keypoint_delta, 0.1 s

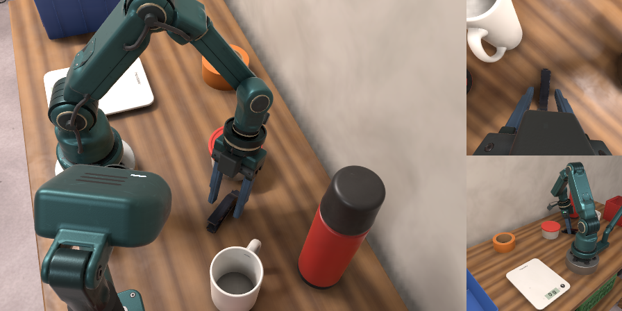R 16 700 419, -16 96 -24, -84 0 54, 44. Camera 726, 3 80 60, 100 -4 0

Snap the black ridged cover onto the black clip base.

R500499500500501500500501500
